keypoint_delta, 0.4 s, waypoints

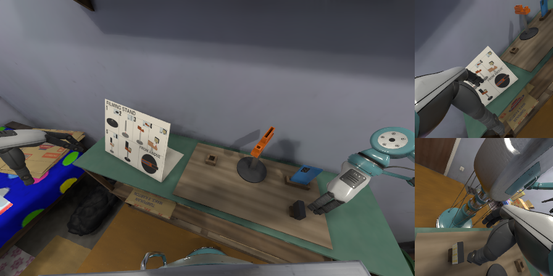R 358 443 151, -1 100 0, -85 0 -52, 76, tips 15 2 124, 21 92 125, 4 93 125. L -413 319 209, 1 100 0, -46 0 -89, 96, tips 15 12 123, 21 -106 124, 4 -106 125. Base. Camera 641, 0 73 69, 100 0 0

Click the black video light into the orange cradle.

R505557513460500539538500458t499500500i500500500m500500500 L500500500 B500500500
